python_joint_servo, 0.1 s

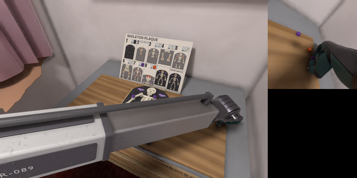R joints 22 74 302 11 -38 -18, 860 -285 774, 0 -1 -100, 98 -17 0, 1, tips 18 34 103, 18 64 104, 7 35 83, -9 31 75, -18 32 67. Torso joints 691. Base. Camera 297 -323 1382, 49 57 -66, 72 -69 -6
arm.servo_j([0.380, 1.292, 0.302, 0.190, -0.667, -0.319])
arm.gripper.move(0.001)
arm.move_thumb(0.018, 0.034, 0.103)
arm.move_index(0.018, 0.064, 0.104)
arm.move_middle(0.007, 0.035, 0.083)
arm.move_ring(-0.009, 0.031, 0.075)
arm.move_little(-0.018, 0.032, 0.067)
torso.move(0.691)
base.move(0.000, 0.000, 0.000)

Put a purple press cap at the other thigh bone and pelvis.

arm.servo_j([0.378, 1.315, 0.297, 0.182, -0.691, -0.310])
arm.gripper.move(0.000)
arm.move_index(0.018, 0.063, 0.104)
arm.move_middle(0.007, 0.035, 0.082)
arm.move_ring(-0.009, 0.030, 0.073)
arm.move_little(-0.017, 0.032, 0.067)
